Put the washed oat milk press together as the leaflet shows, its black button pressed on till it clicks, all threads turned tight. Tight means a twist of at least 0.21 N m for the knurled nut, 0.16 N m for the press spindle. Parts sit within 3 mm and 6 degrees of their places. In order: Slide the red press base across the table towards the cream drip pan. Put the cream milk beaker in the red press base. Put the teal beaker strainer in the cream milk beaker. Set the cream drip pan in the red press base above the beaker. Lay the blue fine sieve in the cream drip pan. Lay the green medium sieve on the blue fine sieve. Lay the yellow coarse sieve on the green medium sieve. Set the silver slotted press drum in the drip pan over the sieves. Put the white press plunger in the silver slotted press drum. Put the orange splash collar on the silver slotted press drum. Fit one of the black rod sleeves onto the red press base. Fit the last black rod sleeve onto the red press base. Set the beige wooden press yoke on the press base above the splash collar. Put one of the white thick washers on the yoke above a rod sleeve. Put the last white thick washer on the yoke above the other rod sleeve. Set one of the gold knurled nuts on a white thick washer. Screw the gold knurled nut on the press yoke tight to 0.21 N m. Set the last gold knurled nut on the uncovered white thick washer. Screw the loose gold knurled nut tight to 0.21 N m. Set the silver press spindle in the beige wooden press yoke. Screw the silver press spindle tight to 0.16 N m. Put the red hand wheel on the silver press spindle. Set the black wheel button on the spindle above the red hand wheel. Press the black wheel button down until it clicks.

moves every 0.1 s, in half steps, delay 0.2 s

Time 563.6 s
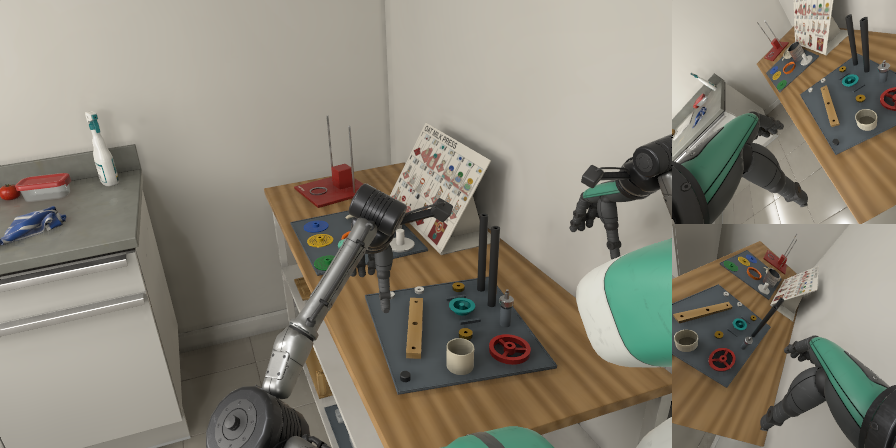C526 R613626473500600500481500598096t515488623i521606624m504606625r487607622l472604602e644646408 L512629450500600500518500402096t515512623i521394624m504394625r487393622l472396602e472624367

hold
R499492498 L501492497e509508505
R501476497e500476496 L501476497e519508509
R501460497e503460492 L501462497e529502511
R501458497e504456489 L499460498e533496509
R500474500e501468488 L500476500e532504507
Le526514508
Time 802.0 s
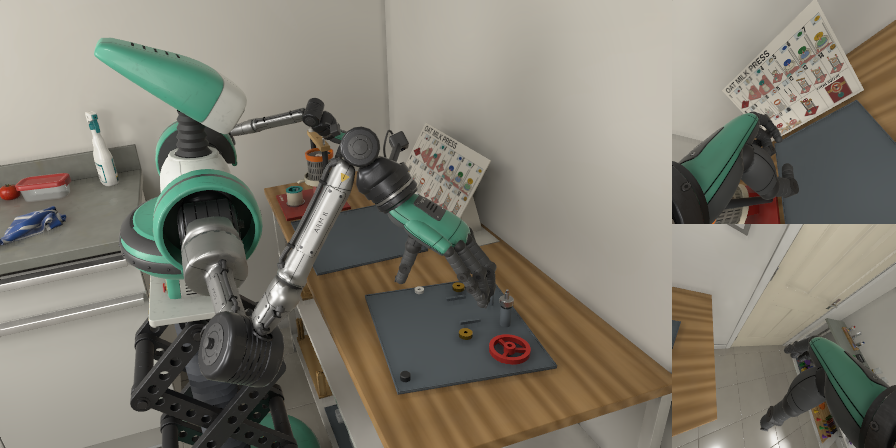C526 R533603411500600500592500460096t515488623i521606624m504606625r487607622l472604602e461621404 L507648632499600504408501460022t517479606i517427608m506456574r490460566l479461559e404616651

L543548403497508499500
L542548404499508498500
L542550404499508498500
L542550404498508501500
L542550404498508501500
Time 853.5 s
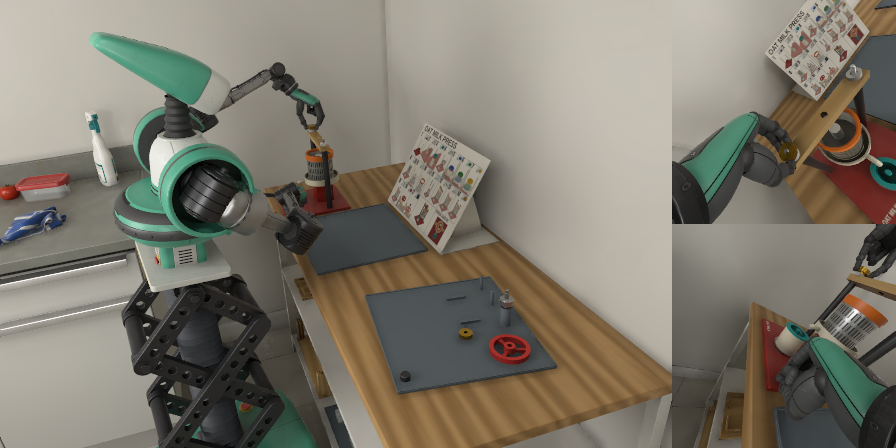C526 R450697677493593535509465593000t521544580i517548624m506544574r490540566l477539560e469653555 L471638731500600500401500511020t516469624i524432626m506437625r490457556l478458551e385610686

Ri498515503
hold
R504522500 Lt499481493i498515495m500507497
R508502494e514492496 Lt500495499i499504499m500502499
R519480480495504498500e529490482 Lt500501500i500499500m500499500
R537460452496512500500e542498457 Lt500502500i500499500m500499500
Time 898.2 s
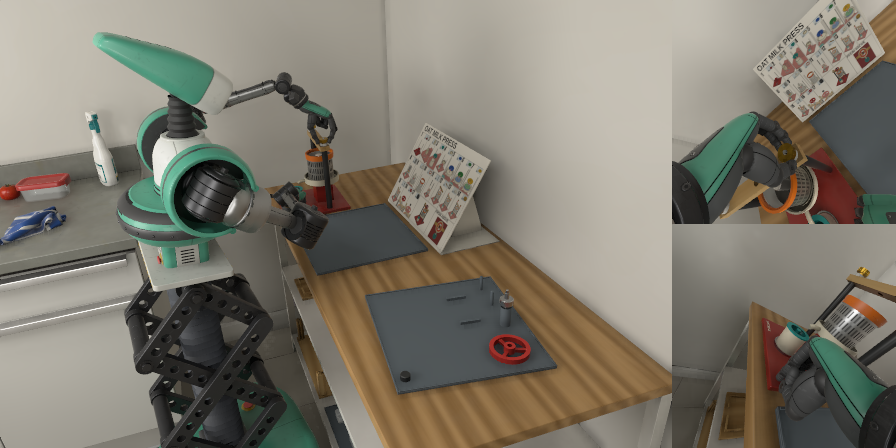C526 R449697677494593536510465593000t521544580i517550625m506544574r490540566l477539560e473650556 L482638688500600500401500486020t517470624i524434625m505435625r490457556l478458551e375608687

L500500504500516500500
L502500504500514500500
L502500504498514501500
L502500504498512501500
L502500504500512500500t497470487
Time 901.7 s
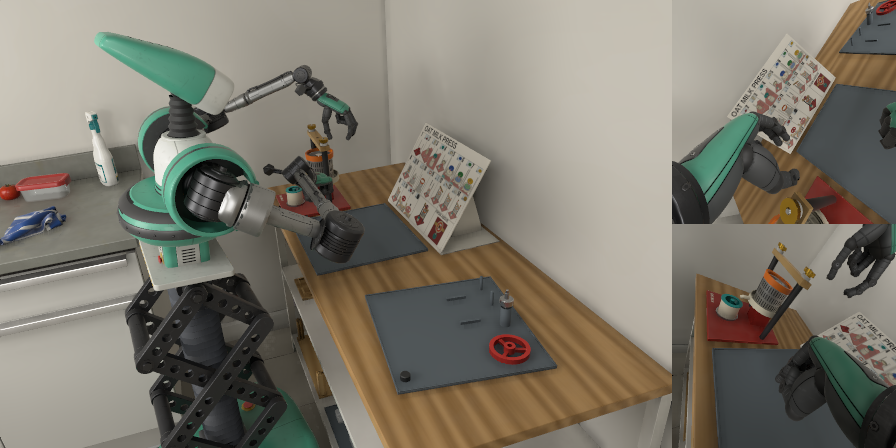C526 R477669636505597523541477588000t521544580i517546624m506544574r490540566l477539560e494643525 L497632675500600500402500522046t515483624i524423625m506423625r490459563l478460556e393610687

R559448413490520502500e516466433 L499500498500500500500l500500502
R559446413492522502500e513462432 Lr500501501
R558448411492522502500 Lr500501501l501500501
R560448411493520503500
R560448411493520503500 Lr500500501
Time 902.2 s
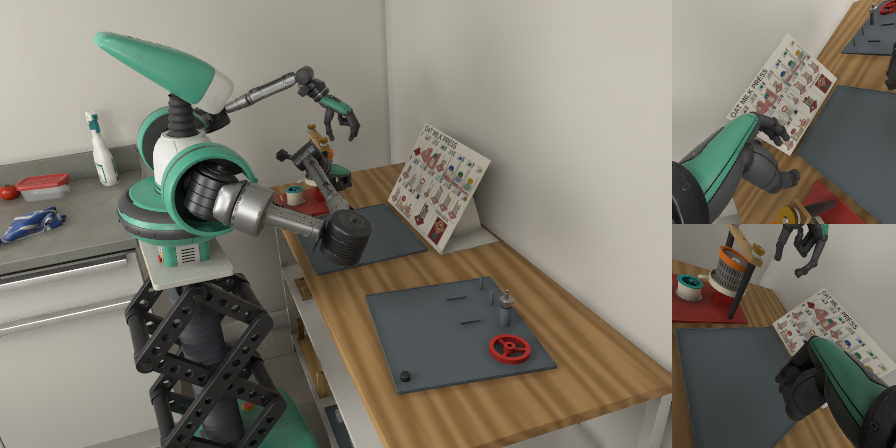C526 R492656613507598516557483581000t521544580i517546624m506544574r490540566l477539560e498635508 L498633674500600500402500521046t515484624i524423625m506423625r490459565l478461558e395610686

R558450411491520504500
R556450410491520504500
R557450410493520503500
R557452408493520503500e482458433
R555452409493522503500e479458435
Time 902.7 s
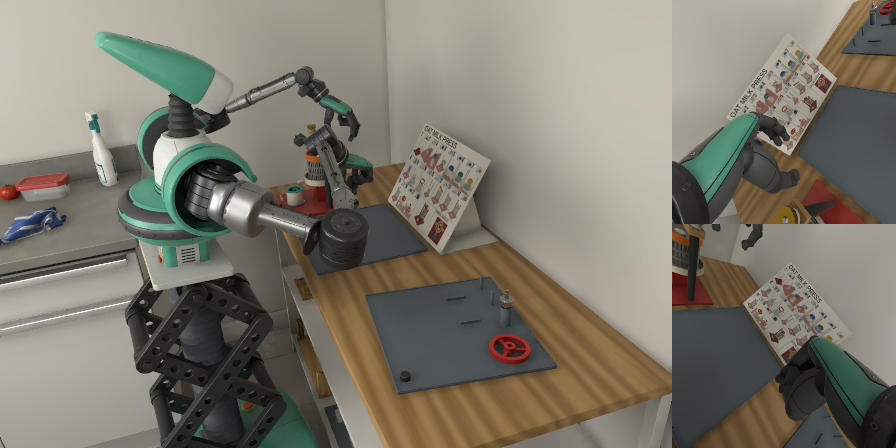C526 R507643590506599509571490570000t521544580i517546624m506544574r490540566l477539560e498626490 L498633674500600500402500521046t515484624i524423625m506423625r490460566l479461559e395610686

R554452407493522503500
R552454408493520503500
R551456406494520505500
R551456406494520505500
R550458409494520505500
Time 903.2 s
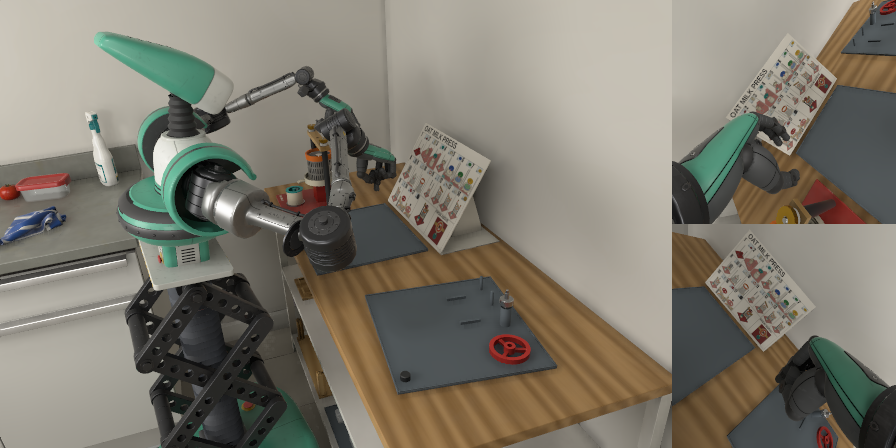C526 R521631566504600502582496556000t521544580i517546624m506544574r490540566l477539560e491616473 L498633674500600500402500521046t515484624i524423625m506423625r490460566l479461559e395610686

R547462415495518504500
R534470431496514502500
R524478452496508502500
R513488476
hold
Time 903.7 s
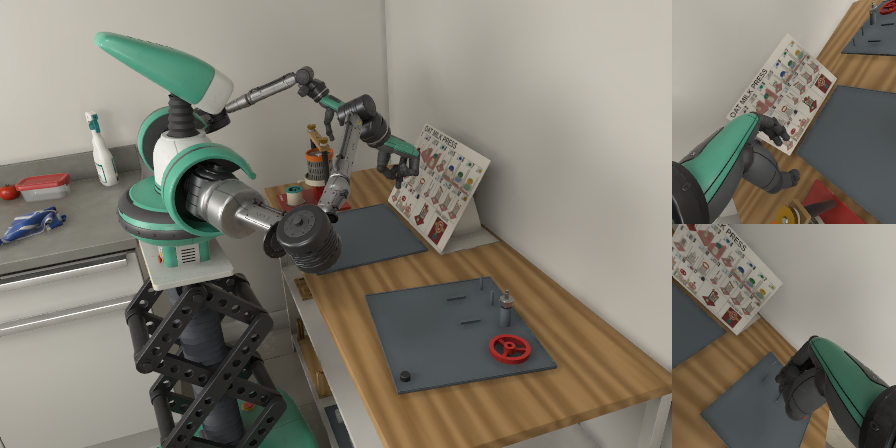C526 R531622545500600498590500543000t521544580i517546624m506544574r490540566l477539560e484611463 L498633674500600500402500521046t515484624i524423625m506423625r490460566l479461559e395610686

R500500500
hold
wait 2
L499498498
L498498496
L497496495
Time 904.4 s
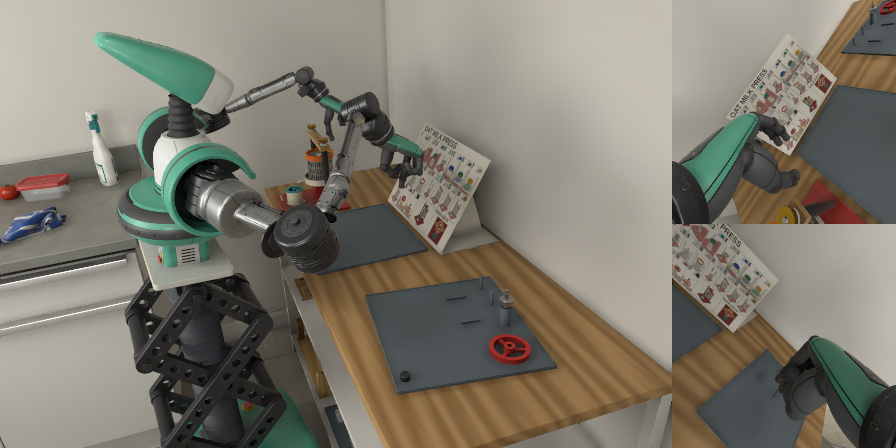C526 R533621543500600498590501543000t521544580i517546624m506544574r490540566l477539560e483610462 L498633674500600500402500521046t515484624i524423625m506423625r490460566l479461559e395610686

L498498496
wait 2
B500499500
B498494497
B496485493
B492475488
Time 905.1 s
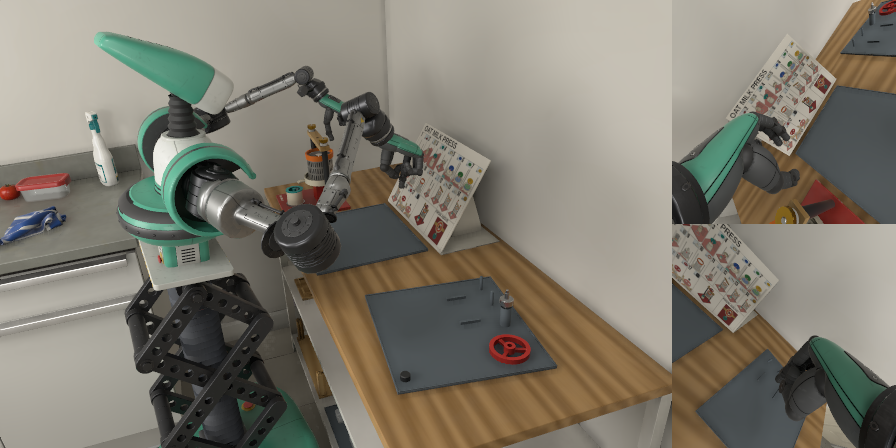C526 R533621543500600498590501543000t521544580i517546624m506544574r490540566l477539560e483610462 L498633673500600500402500521046t515484624i524423625m506423625r490460566l479461559e395610686

B489466484
B487458480
B486453478
B485451476
B484451476
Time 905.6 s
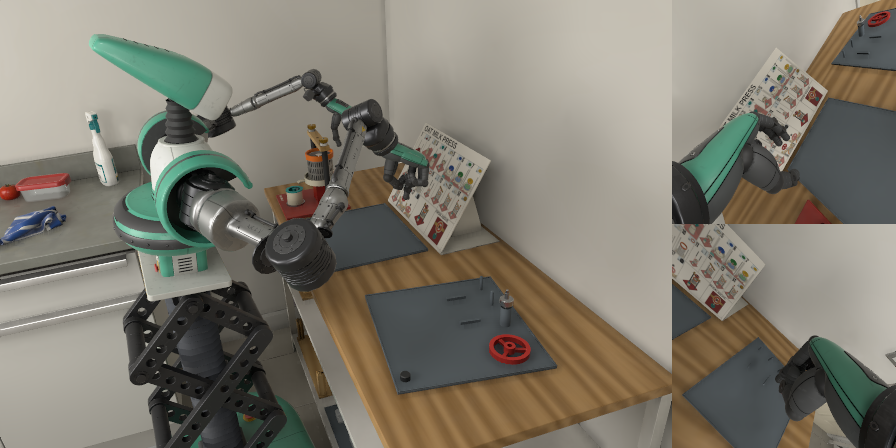C526 R534621523500600497592501539000t521544580i517546624m506544574r490540566l477539560e481610444 L505633655500600499403500526046t515484624i524423625m506423625r490460566l479461559e402610672

B485453477
L498498501 B487458480
B489464483
B491472487
B495482491
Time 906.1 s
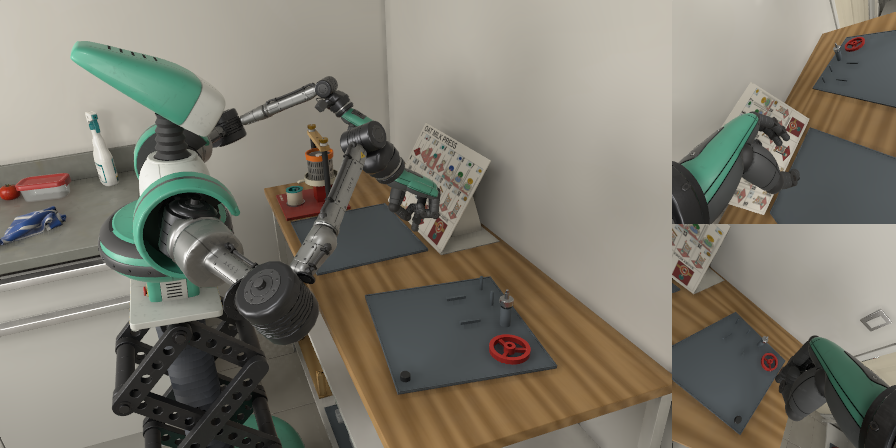C526 R533621486500600498595501531000t521544580i517546624m506544574r490540566l477539560e474610413 L515632619500600500406500533046t515484624i524423625m506423625r490460566l479461559e415610646

B498492496
B502492499
B505481499
B508466498
B511453497
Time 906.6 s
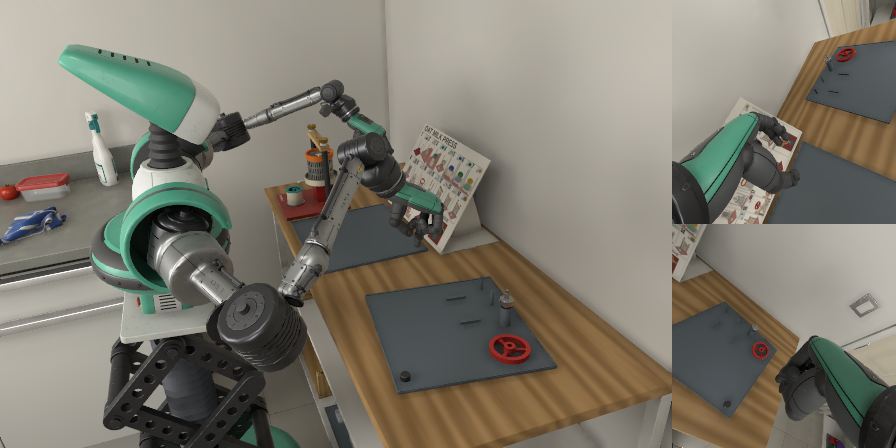C526 R532621474500600498596501529000t521544580i517546624m506544574r490540566l477539560e471610401 L518632608500600500407500536046t515484624i524423625m506423625r490460566l479461559e419610636

B513443497
B515438496
B515438496
B514442496
B512449497
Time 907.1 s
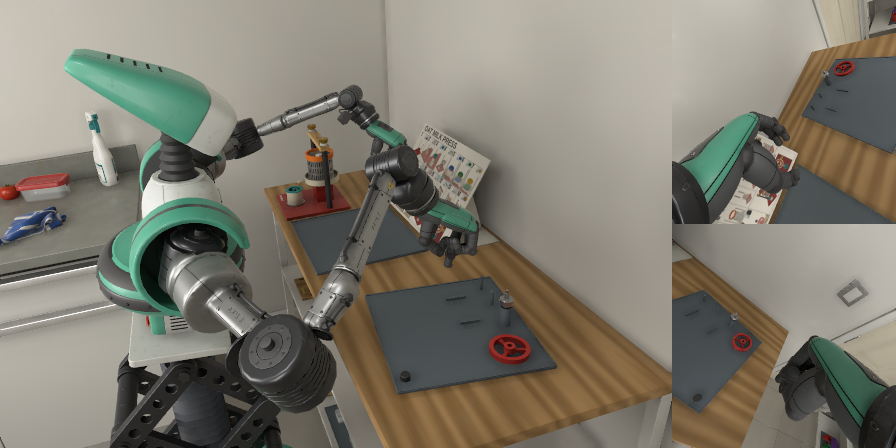C526 R545621450499600498596501528000t521544580i517546624m506544574r490540566l477539560e483610379 L532632584500600500407500537046t515484624i524423625m506423625r490460566l479461559e432610615

B510458498
B507470498
B504485499
hold
hold
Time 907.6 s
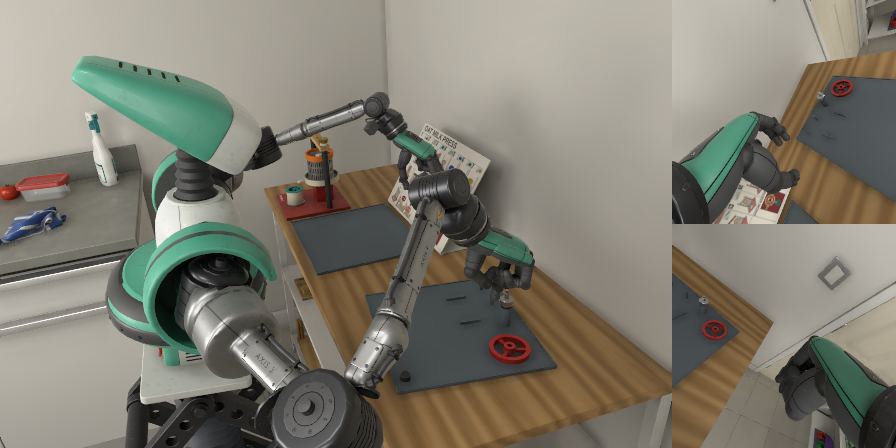C526 R557621426499600498596501527000t521544580i517546624m506544574r490540566l477539560e494610356 L545632560500600500407500538046t515484624i524423625m506423625r490460566l479461559e446610592

hold
hold
hold
hold
hold
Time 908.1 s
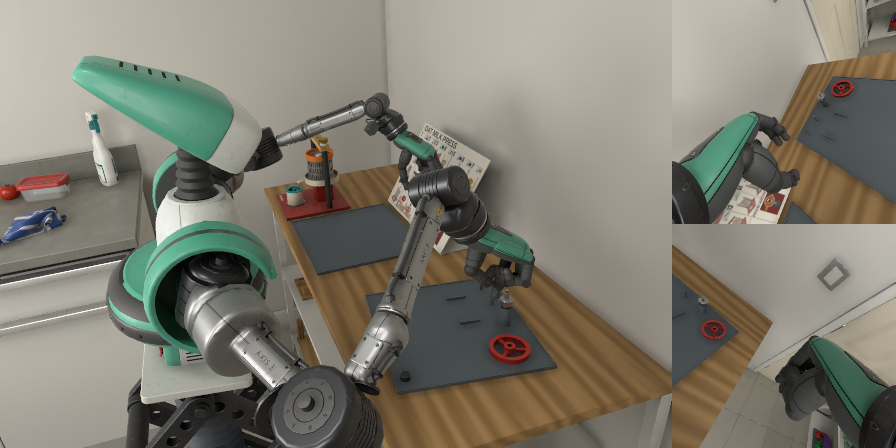C526 R557621428500600497596501527000t521544580i517546624m506544574r490540566l477539560e494610356 L545633562500600499407500538046t515484624i524423625m506423625r490460566l479461559e446610592

hold
hold
hold
L512502483500496500500
L526508466500490500500
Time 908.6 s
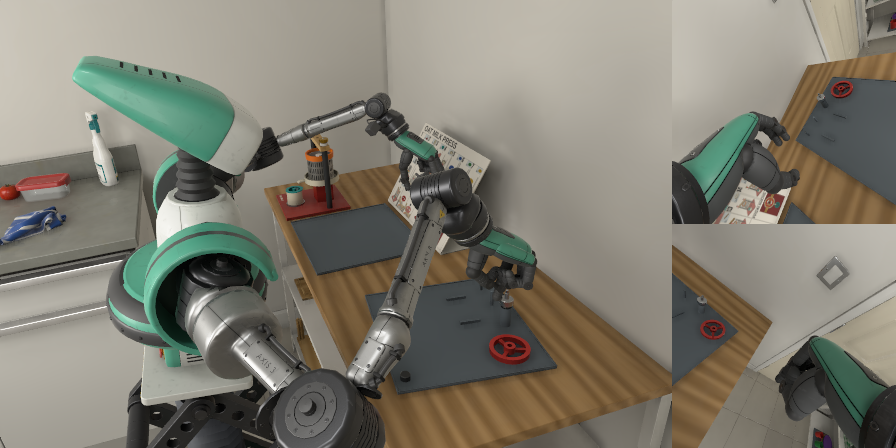C526 R557621427499600498596501526000t521544580i517546624m506544574r490540566l477539560e494610356 L545633561500600500407500538046t515484624i524423625m506423625r490460566l479461559e446610592

L544524447500482500500
L557536432500472500500
L562546425500468500500
L561546423502466499500
L562550425502466499500
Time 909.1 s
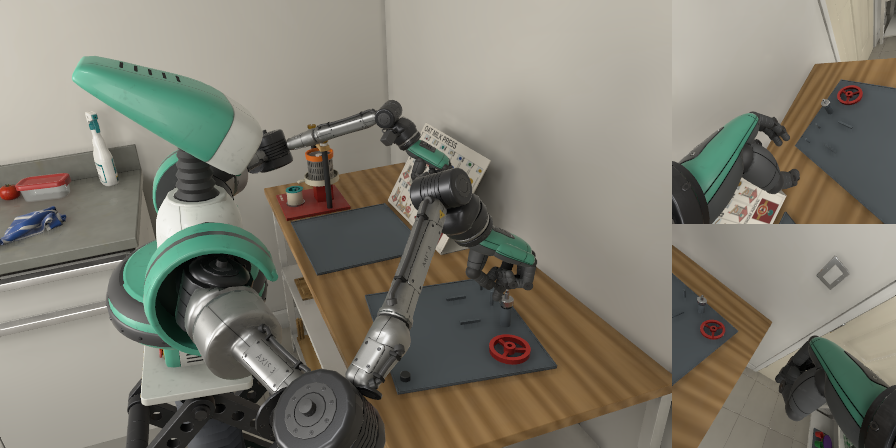C526 R557621427499600498596501526000t521544580i517546624m506544574r490540566l477539560e494610356 L553637551500600499404500526046t515484624i524423625m506423625r490460566l479461559e455611588

L562550425502466499500e569506448
L561550426500466500500
L561548426499466498500
L561552426499466498500
L559554427502466499500
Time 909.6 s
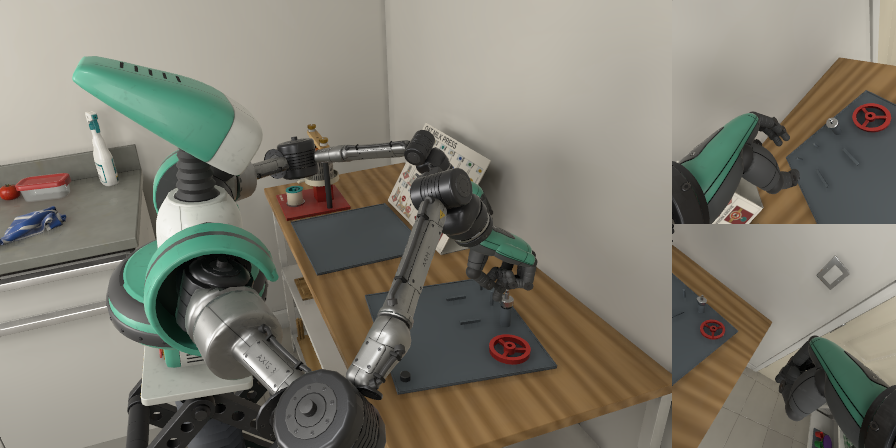C526 R557621427499600498596501526000t521544580i517546624m506544574r490540566l477539560e494610356 L569649532499600500400499497046t515484624i524423625m506423625r490460566l479461559e473614576

L552558432502468499500
L544556442502472499500
L529550462502480499500
L516536482
L505522496499496498500
